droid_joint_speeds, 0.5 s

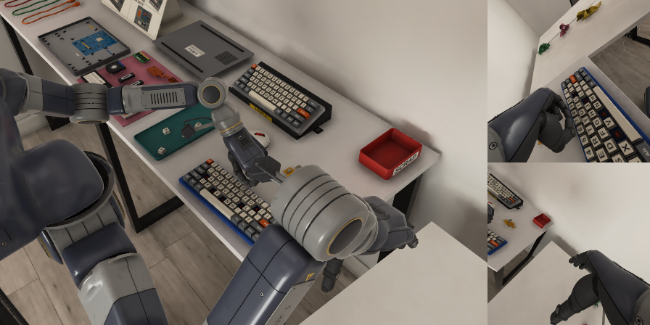R joints 96 76 -38 99 85 -105 -6, 334 -489 366, 0 0 -100, 100 0 0, 96, tips 15 -12 123, 21 106 124, 4 106 125, -13 107 122, -28 104 102. L joints 10 51 -61 63 72 -68 -53, 502 -60 46, 0 0 -100, -1 100 0, 0, tips 18 -40 107, 19 -52 108, 7 -44 74, -10 -40 66, -21 -39 59. Torso joints 621. Base. Camera -2 -676 920, 44 55 -71, 74 -67 -5

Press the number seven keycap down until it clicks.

[0.00, 0.00, 0.00, 0.00, 0.00, 0.00, 0.00, 0.00, 0.000, 0.000, 0.000, 0.000, 0.000, 0.000, 0.000, 0.000, 0.000, 0.000, 0.000, 0.000, 0.000, 0.000, 0.000, -0.01, -0.06, -0.01, -0.05, -0.02, 0.06, -0.07, 1.00, 0.000, -0.002, -0.001, 0.000, 0.004, -0.002, 0.000, 0.000, -0.010, 0.001, 0.000, -0.008, -0.001, -0.001, -0.008, 0.000, 0.000, 0.000, 0.000]
